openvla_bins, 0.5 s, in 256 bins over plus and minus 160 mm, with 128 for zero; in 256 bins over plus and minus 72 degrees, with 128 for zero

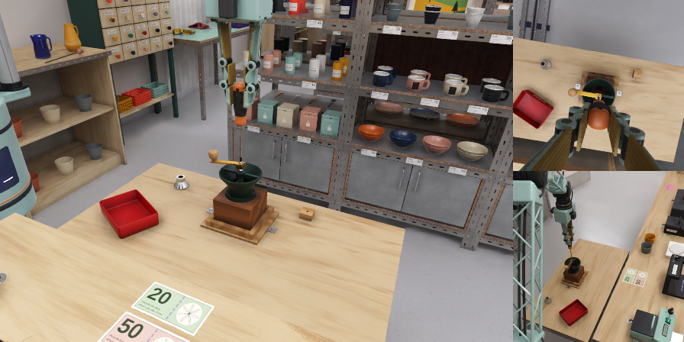R -38 -176 836, -2 87 49, 92 21 -34, 31. Base. Camera 1417, 2 -87 -49

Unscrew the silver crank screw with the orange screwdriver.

130 128 128 129 59 89 32 128 128 128
